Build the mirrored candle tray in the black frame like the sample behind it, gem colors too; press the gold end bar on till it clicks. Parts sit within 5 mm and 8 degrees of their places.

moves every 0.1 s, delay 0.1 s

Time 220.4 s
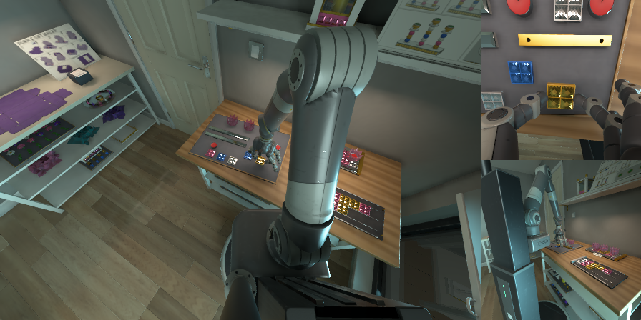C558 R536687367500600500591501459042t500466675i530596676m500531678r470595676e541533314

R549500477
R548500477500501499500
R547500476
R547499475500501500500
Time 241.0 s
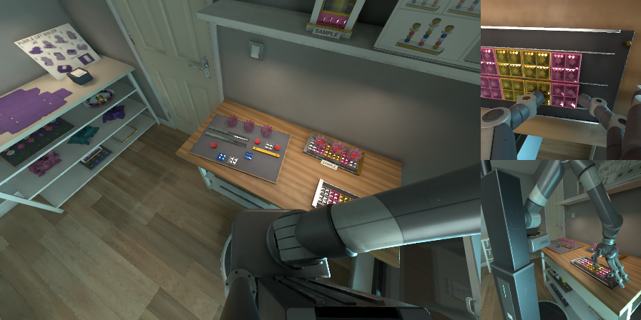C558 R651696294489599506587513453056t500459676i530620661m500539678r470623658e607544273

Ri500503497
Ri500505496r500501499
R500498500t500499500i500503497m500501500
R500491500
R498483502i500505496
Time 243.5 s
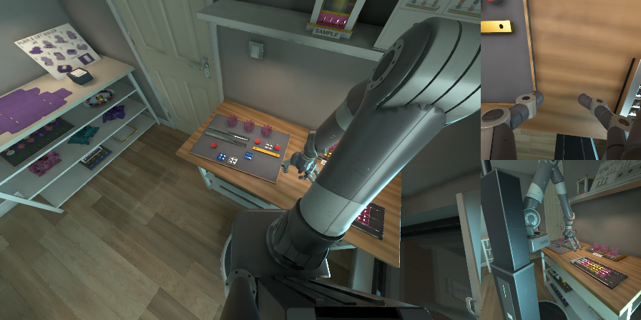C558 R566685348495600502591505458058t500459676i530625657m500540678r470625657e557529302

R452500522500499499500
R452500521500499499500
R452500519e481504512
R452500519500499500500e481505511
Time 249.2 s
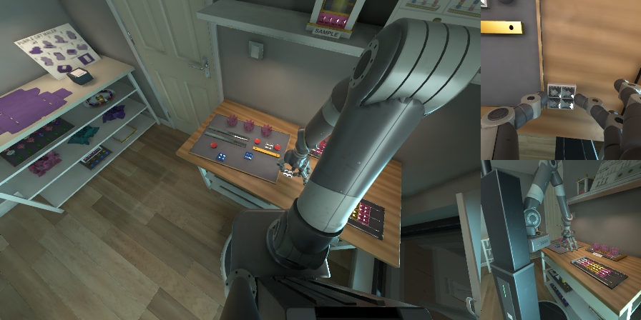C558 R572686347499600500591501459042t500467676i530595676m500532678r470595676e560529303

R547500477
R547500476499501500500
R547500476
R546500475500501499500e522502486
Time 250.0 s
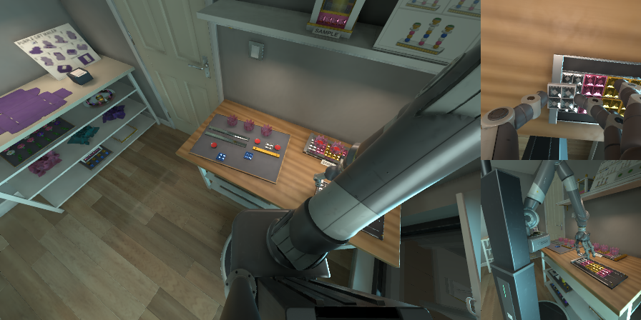C558 R614686325499600500590501457042t500467676i530595676m500532678r470595676e579531291

R544500472
R544500472499501499500
R543500471499501499500
R543500470
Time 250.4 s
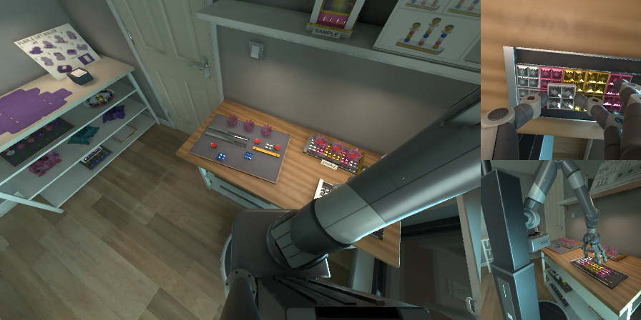C558 R634686312499600500590501456042t500467676i530595676m500532678r470595676e588534286

R542500469500501500500e521508482
R541500468
R541500468500501499500
R541500468500501499500
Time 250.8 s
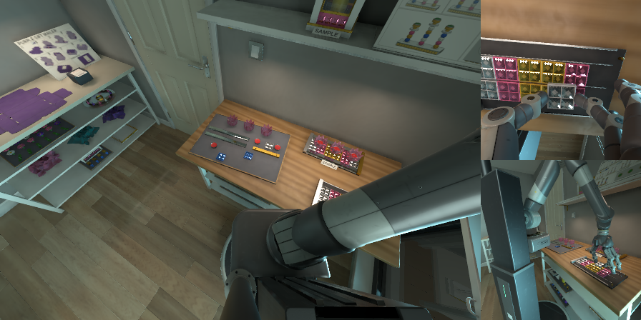C558 R652686298499600500589501455042t500467676i530595676m500532678r470595676e597538278

R539500468
R533502472500501499500
R526505478
R516509486
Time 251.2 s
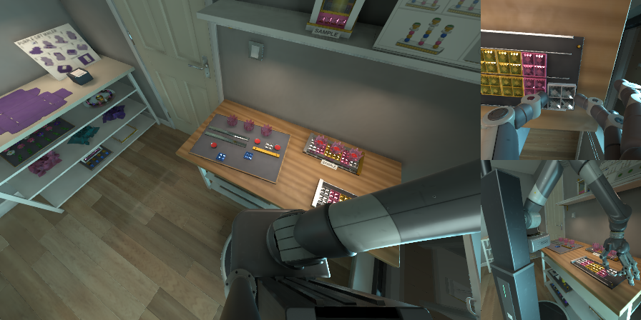C558 R667688286499600501589501454042t500467676i530595676m500532678r470595676e605543273

R508511494
R503508498
hold
hold
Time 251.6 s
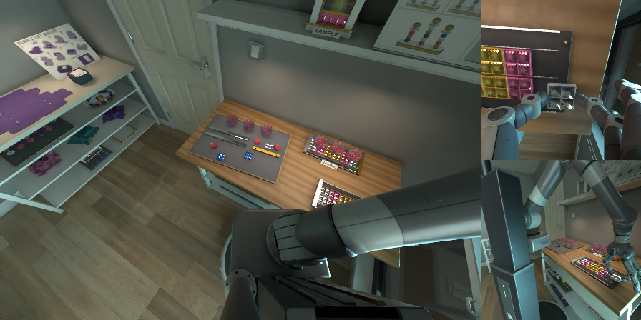C558 R670691284500600501589500454042t500467676i530595676m500532678r470595676e608545272

hold
hold
R499507501499501500500
R499513501
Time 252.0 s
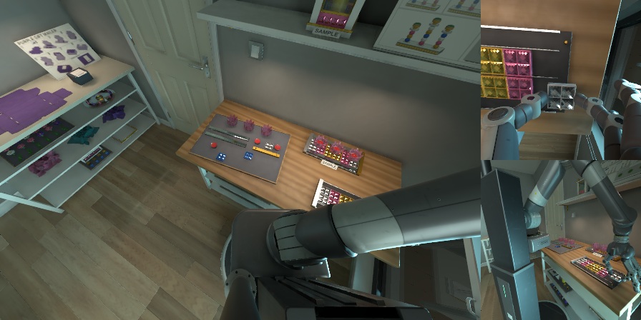C558 R670692284500600500589500454042t500467676i530595676m500532678r470595676e609546273

R500513501
R500509500
R500506499
R500504500
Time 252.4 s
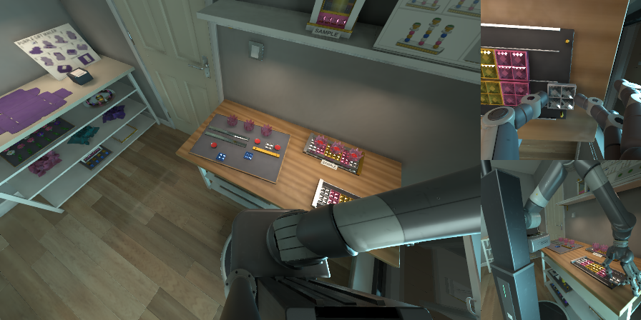C558 R669697284500600500588500453042t500467676i530595676m500532678r470595676e611549274

hold
hold
R500500500501500501500t500509498m500487497
R500499500501500503500t500503499m500496499
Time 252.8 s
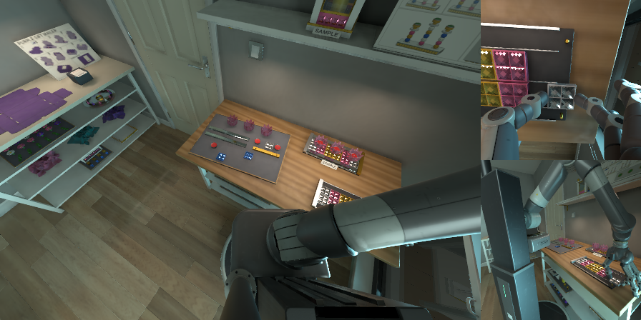C558 R670697284499600500588501453042t500467676i530595676m500532678r470595676e612549273

R501498500502500503500t500499500m500501500e504503491
R501498500502501504500t500498500m500502500e505503488
R501496499503501506500t500497500m500503500
R500496499504500508500t500494500i500505497m500505500r500505497
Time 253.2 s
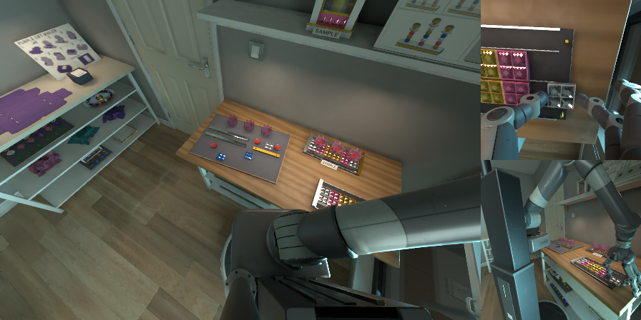C558 R670696284492600503588508453046t500465676i530595676m500535678r470595676e614551269

R496497501503500505500t500494500i500516492m500504500r500516491
R490500505i500517491r500517491
R485500508i500519488r500516490
R484500509i500514489r500514490
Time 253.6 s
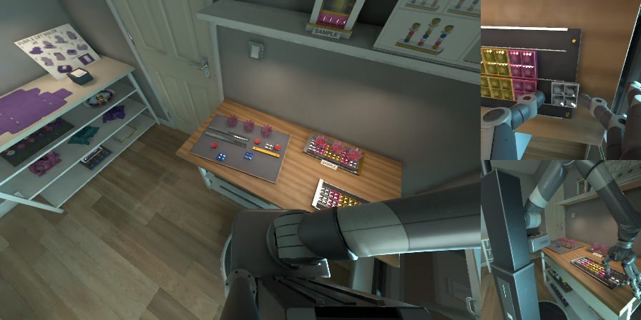C558 R666696286488599506587513453056t500460676i530613666m500539678r470612667e613550268

R487500507i500511491r500511491
R490500505r500508494
R494500503i500504497
Rr500502498
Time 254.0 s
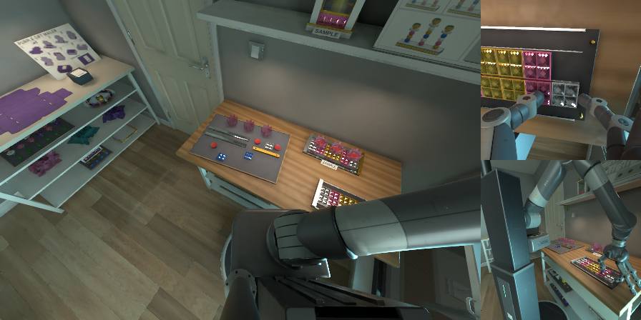C558 R661696289488599506587513453056t500460676i530624657m500539678r470624658e612548269

hold
hold
R500491501500501500500t500499500m500501500
R498482502500502500500
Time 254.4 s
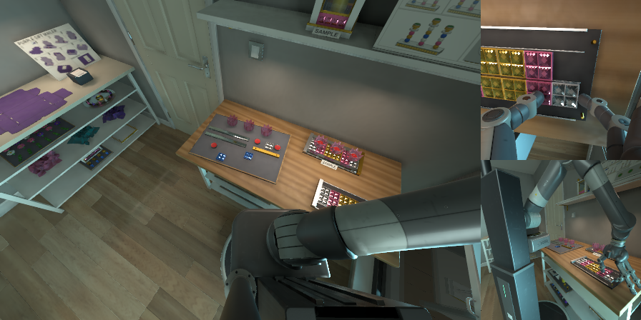C558 R661694289488599506587513453056t500459676i530625657m500539678r470624657e610548270

R491479509500505500500
R482481518500508500500
R474486528499510499500
R467491535499512499500
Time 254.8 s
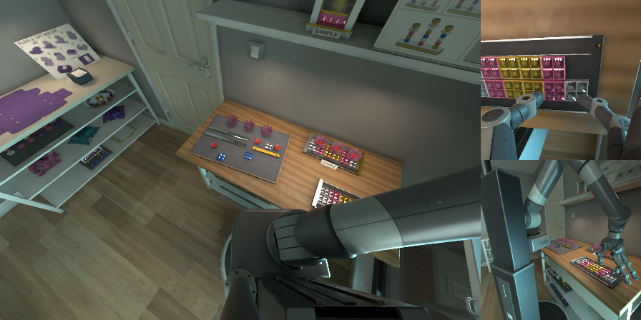C558 R654686296490599507581512443058t500459676i530625657m500540678r470624657e602540274

R463495538499513500500
R463498538499514500500
R463500538499514499500
R463500538500513499500
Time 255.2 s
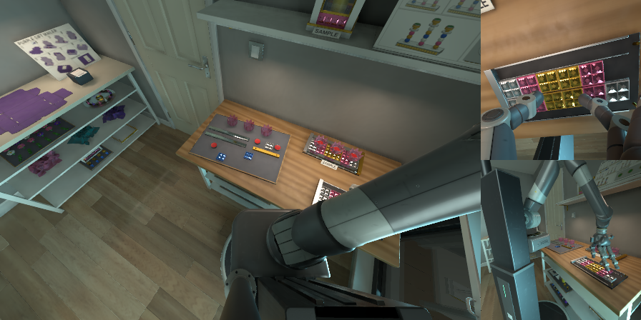C558 R637685313493600507567510427058t500459676i530625657m500540678r470624657e591535283

R463500538500513500500
R463500538499514500500e480495519
R463500539499514500500
R463499539499513499500
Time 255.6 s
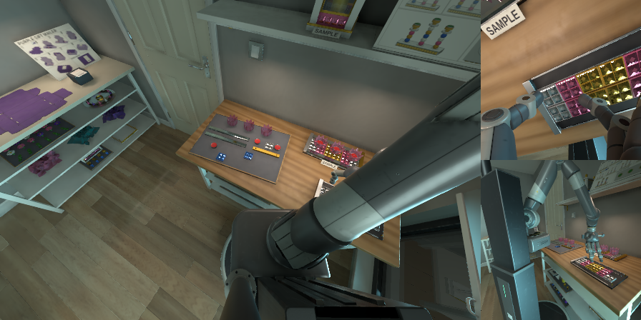C558 R621685330495600507550508414058t500459676i530625657m500540678r470624657e582533293

R463500538499513499500
R463500539499514500500
R463500539499514500500
R463500539499513500500
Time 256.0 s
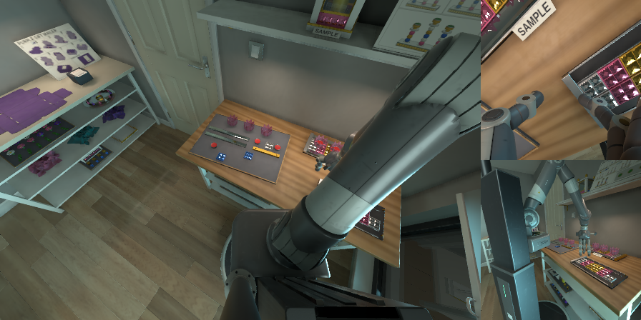C558 R604685348498600506531506405058t500459676i530625657m500540678r470624657e571533303

R463500538499513500500
R463500538499514500500
R463500539500514500500e477505519
R463500539500513500500e477507519
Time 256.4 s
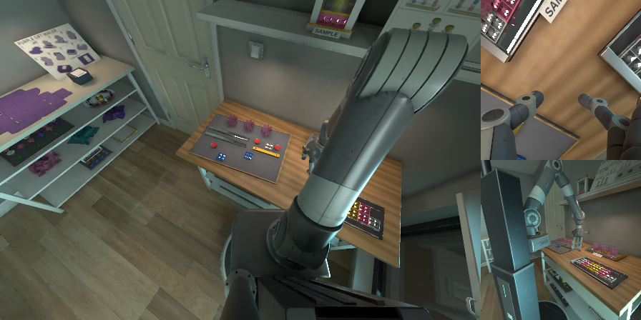C558 R587685365499600504510504401058t500459676i530625657m500540678r470624657e560535313

R464500538499513500500e475508520
R463500538499514500500e475510520
R463500539499514500500e475511519
R464500538499513500500e473513520
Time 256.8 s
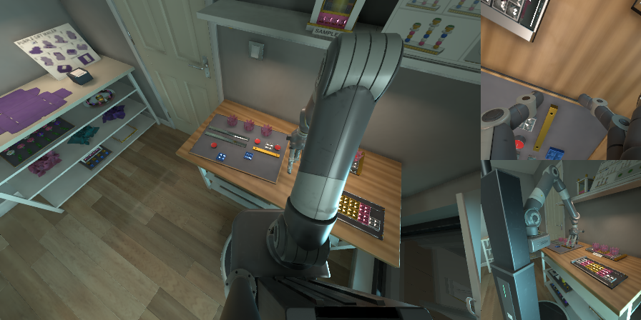C558 R571685382500600502488502401058t500459676i530625657m500540678r470624657e548539322

R464500538499513500500e466515520
R464500537499513500500e459518520
R467501534500512500500e459520518
R473503529500510500500e464521515
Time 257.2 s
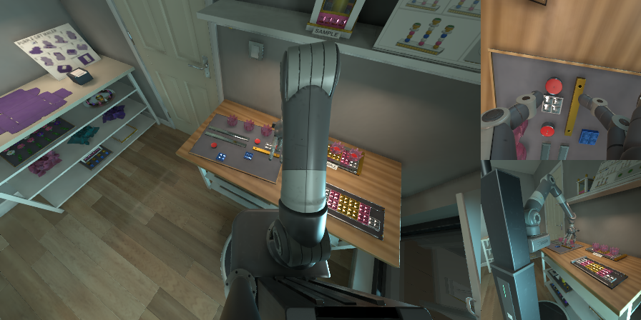C558 R555685398500600500469500405058t500459676i530625657m500540678r470624657e531547331

R482507520500507501500e473519513
R490510511500505501500e481515510
R496507504e490508505
R500502501e498502501
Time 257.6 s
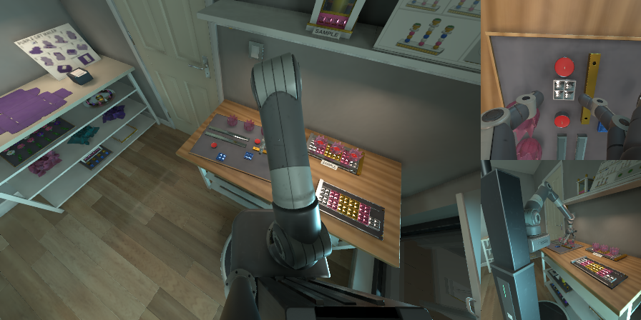C558 R549688404499600500461499408058t500459676i530625657m500540678r470624657e522554335

hold
hold
R498504500503500499500
R497509499505500497500e490500497
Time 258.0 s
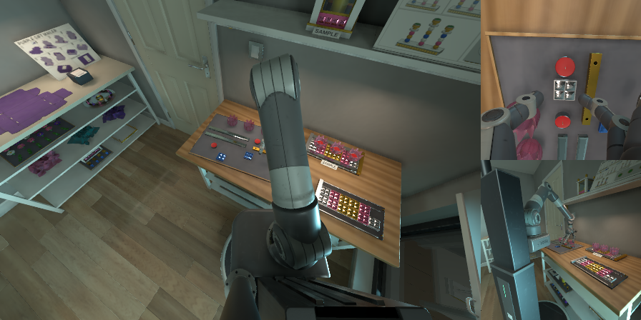C558 R549689404500600502461502408058t500459676i530625657m500540678r470624657e522554335

R497511499506500497500e486501496
R498511499507500497500e488501497
R500511499e491503500
R500511499e494507504
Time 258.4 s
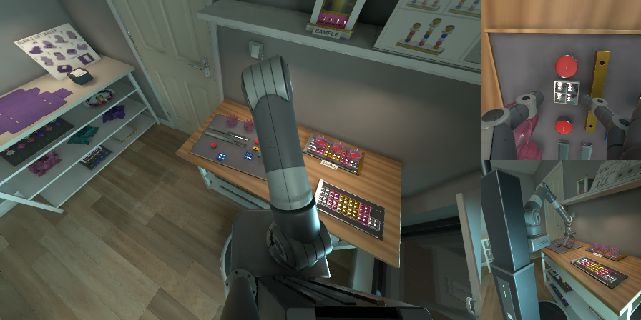C558 R548694404504599510461511409058t500459676i530625657m500540678r470624657e516555334

R502507502e495507504
R503502505e495506503
R502500505e496505502
R502500505e495506503
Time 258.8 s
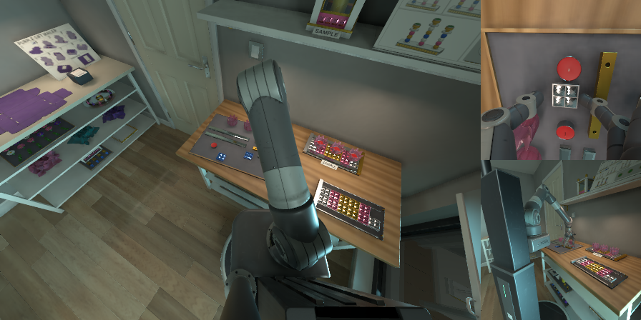C558 R549696406504599510461511409058t500459676i530625657m500540678r470624657e514558336

R502500501497499501500e495508505
R501502496494500502500
R501505495494500503500
R500506497495500502500
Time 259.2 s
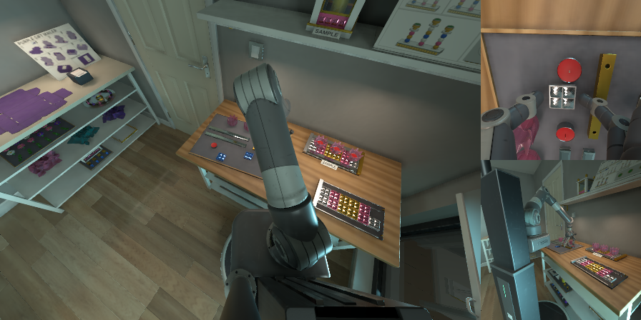C558 R550697405501600503461503408058t500459676i530625657m500540678r470624657e514561338

R500504498497500501500
hold
hold
hold
Rt500505500m500496500
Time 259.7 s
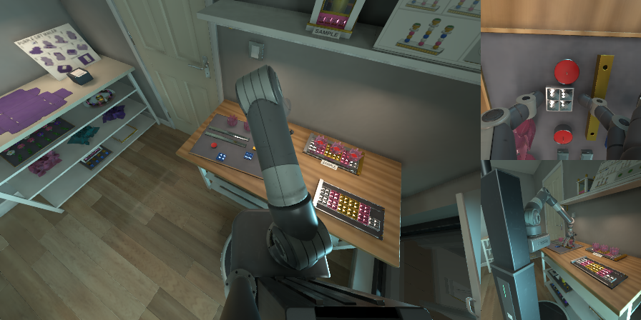C558 R550698404500600500461500408057t500459676i530625657m500539678r470624657e514563339

hold
hold
Rt500505500m500496500
Rt500505500m500496500
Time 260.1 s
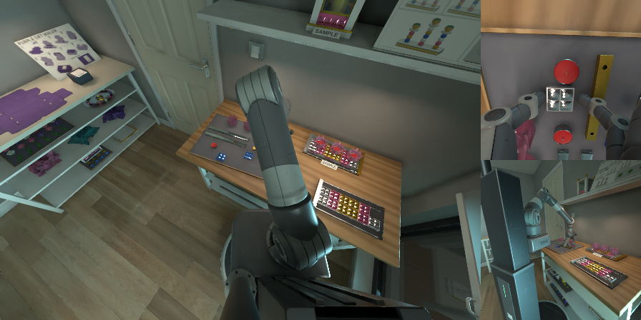C558 R550698404500600500461500408050t500463676i530625657m500537678r470624657e514563339

Rt500505500m500496500
Rt500505500m500496500
Rt500505500m500496500
Rt500502499r500500501
Rt500506498i500497503m500489498r500496504
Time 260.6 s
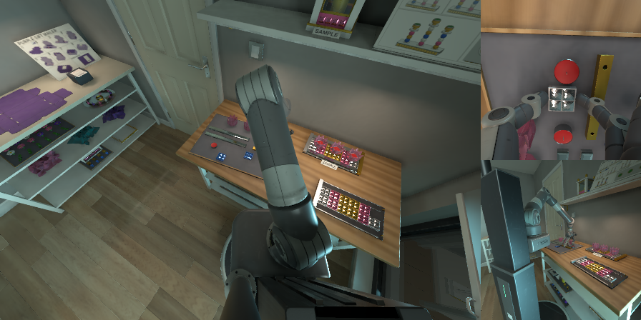C558 R550698404500600500461500408045t500467676i530625657m500535678r470625657e514563339

Rt500510497i500493506m500483496r500493506
Rt500511497i500491508m500482495r500493506
R500496501t500511497i500492506m500481495r500492506
R501487501500499500500i500492506r500492506
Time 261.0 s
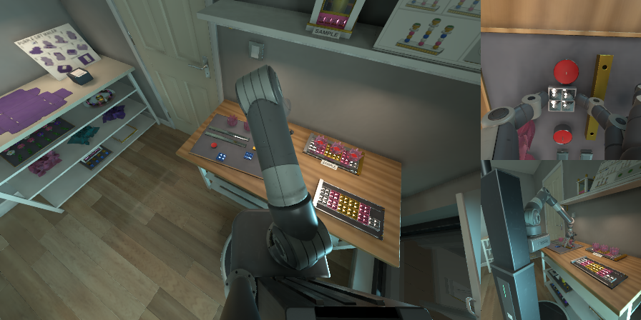C558 R550697404500600500461500408042t500468675i530616665m500533677r470617664e514562339

R504476497500497500500i500493505r500492506
R510468491500493500500r500492505
R519466483500490500500r500492505
R530472475500489500500i500501499r500493504
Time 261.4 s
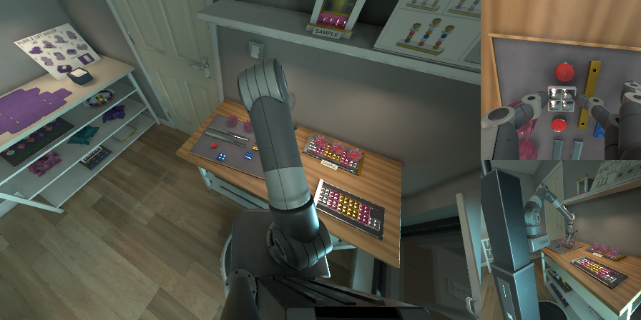C558 R554684400500600501471501404042t500468675i530606671m500533677r470607670e517553333

R536479469500488500500r500493504
R539485466499487500500
R540490465499488500500r500495502
R541494465500488500500
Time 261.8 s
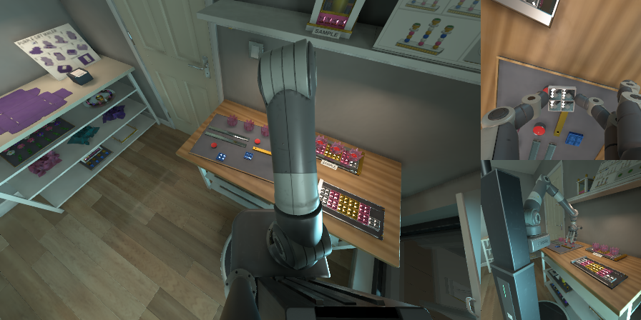C558 R571677386500600501489501401042t500468675i530603674m500533677r470600674e528542325

R541497465500488500500r500496501
R541498465499488500500r500496501
R540499465499488500500
R541500466500488500500
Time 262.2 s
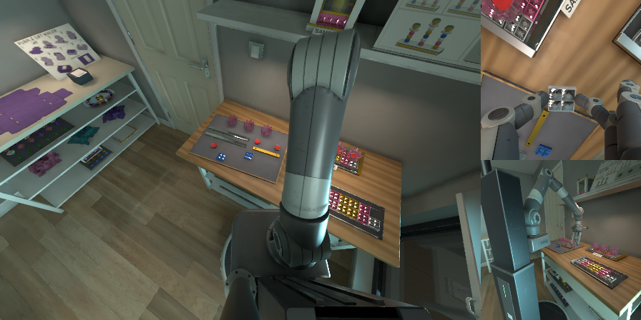C558 R590676370500600501509501400042t500468675i530603674m500533677r470594676e541537320

R541500465500488500500
R541500465499487499500
R541500465499487499500
R540500465500488500500
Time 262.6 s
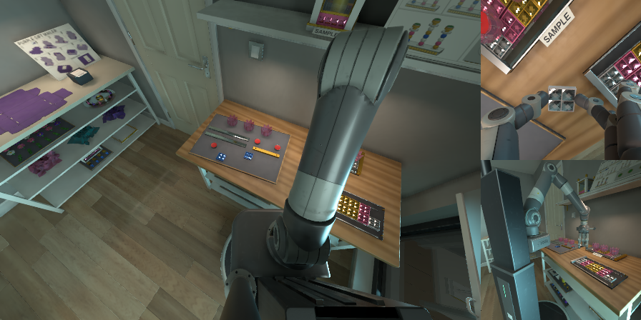C558 R608676354500600501529501404042t500468675i530603674m500533677r470594676e553535315

R541500465500488500500
R541500465499488499500
R541499465499488499500
R540499465500488500500e529501487
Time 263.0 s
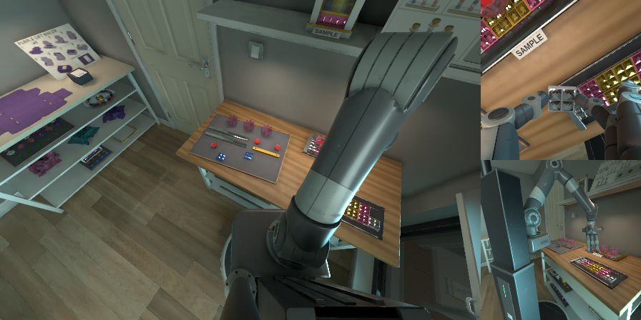C558 R627676339500600500546500411042t500468675i530603674m500533677r470594676e565535311

R541500464500488500500e530503486
R541500465500488500500
R540500465500488500500
R541500465500487499500
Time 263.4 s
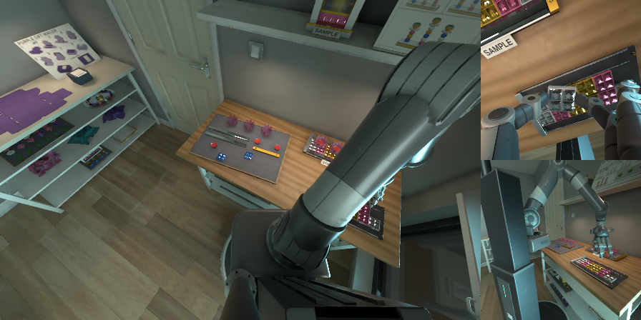C558 R645676323499600501562501422042t500468675i530603674m500533677r470594676e578537305

R541501464500488499500
R540502465500488500500
R540506466500488500500
R539511466500488499500
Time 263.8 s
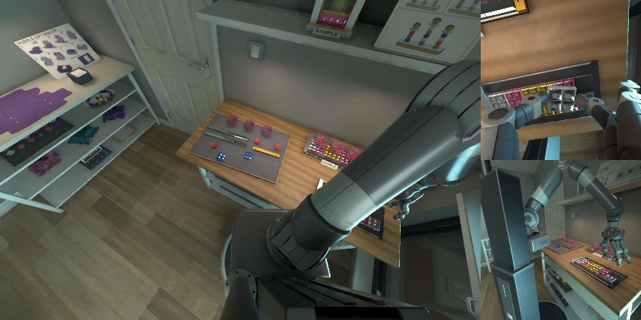C558 R664677308499600501576501435042t500468675i530603674m500533677r470594676e592541300

R534518470500488499500
R526524477500490499500
R517525486500492499500
R508522494500495499500
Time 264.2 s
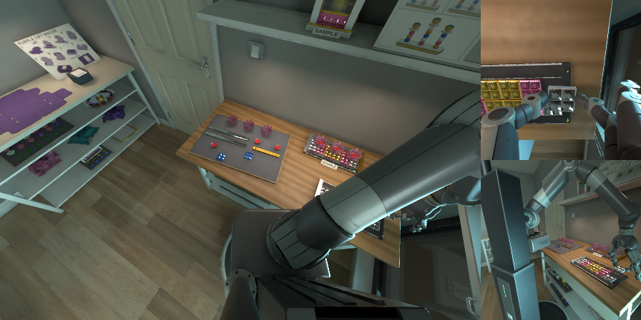C558 R675687297499600500586501449042t500468675i530603674m500533677r470594676e605550297

R502514498500498499500
R499505501500499499500
R499501501
hold
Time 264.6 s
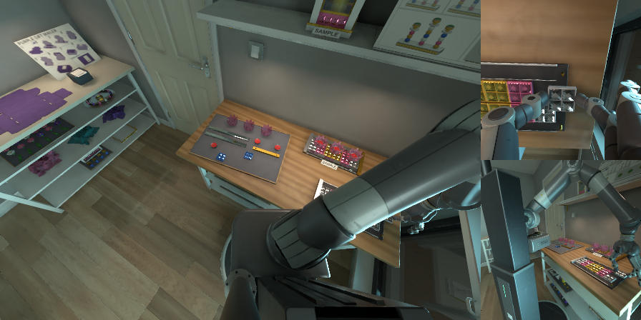C558 R676691297500600500587500451042t500468675i530603674m500533677r470594676e607552297

hold
R499506501500499500500
R498512501499498500500
R499512501
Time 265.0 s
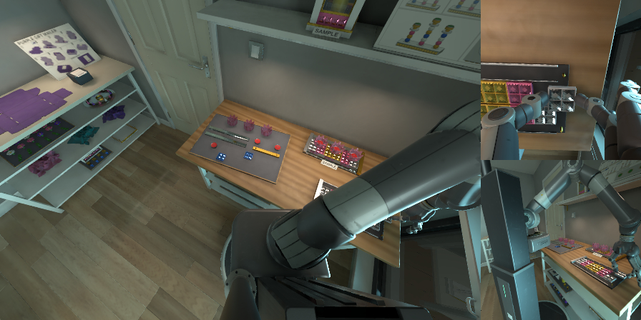C558 R676694297500600500588500452042t500468675i530603674m500533677r470594676e608553297

R500509500
R500506499
R500504500
hold
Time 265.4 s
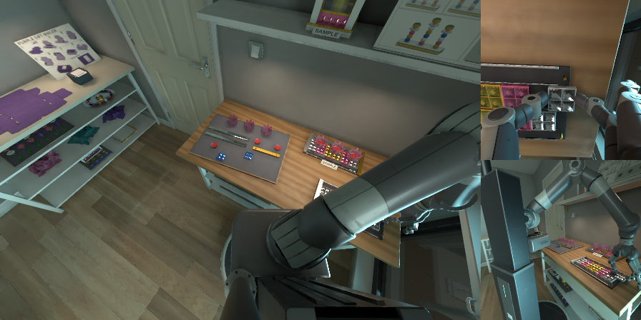C558 R676697297500600500588500452042t500468675i530603674m500533677r470594676e609555298

hold
hold
R500500499501500500500t500506499i500503498m500491498
R500499499501500501500t500501500i500501500m500499500
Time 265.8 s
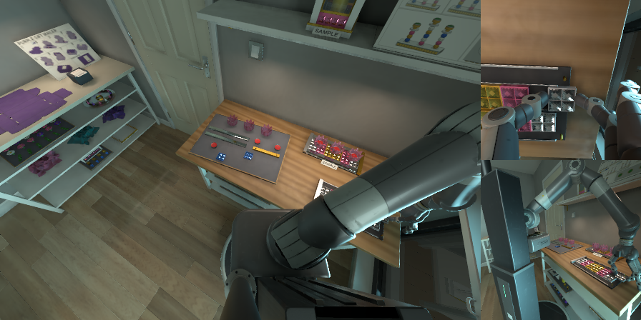C558 R676697297500600500588500452042t500468676i530602674m500533678r470594676e609555297

R500498498502500503500t500498500m500501500
R500498498503499505500t500497500m500502500
R500497497504499507500t500496500i500500501m500503500
R500496496504500508500t500494500i500506496m500505500r500509496
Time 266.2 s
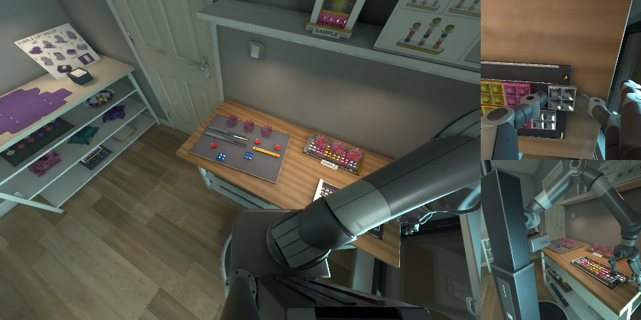C558 R676696296493600504588508453048t500465676i530603673m500536678r470594676e612556294

R495497500i500513491m500503500r500519490
R490499505t500496500i500515489
R485500508i500514489r500518488
R483500509i500510492r500512491
